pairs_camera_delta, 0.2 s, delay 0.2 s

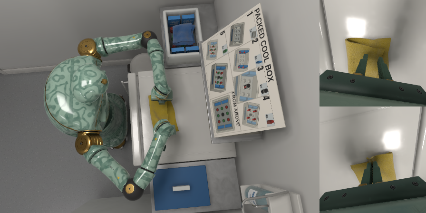R 29 145 1227, 5 20 98, -99 15 2, 4. L 12 -39 1270, 2 20 98, 100 0 -2, 28. Base. Camera 1277, 0 -21 -98

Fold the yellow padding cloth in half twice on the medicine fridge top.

R: rotation rx=+0.0 ry=+0.0 rz=+0.1 grip=-4 | L: position x=+3 y=-3 z=-9 rotation rx=+0.1 ry=-1.3 rz=+0.2
